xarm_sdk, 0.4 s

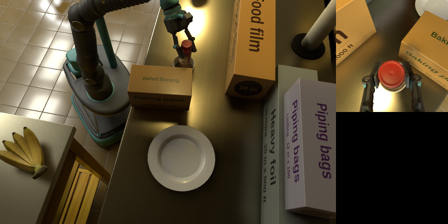R 492 290 1044, 67 0 -74, 1 -100 1, 41. Camera 939 -105 1760, -35 25 -90, 56 83 1
arm.set_servo_cartesian([492.4, 289.8, 1044.0, 179.4, -42.0, 0.7])
arm.set_gripper_position(365)

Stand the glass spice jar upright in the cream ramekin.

arm.set_servo_cartesian([491.3, 290.2, 1010.1, 179.5, -42.0, 0.7])
arm.set_gripper_position(263)
